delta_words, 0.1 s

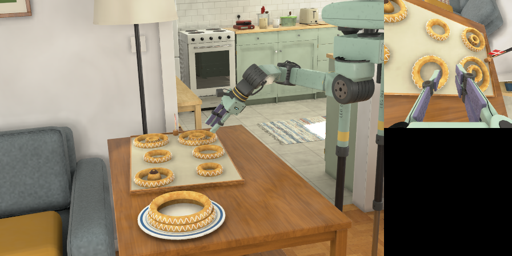R 57 498 1655, -63 76 17, -17 -35 92, 33. Base. Camera 614, -1 29 96, 100 5 0

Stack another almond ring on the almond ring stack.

R left 11 down 16 away 43 cw 4 B500500500
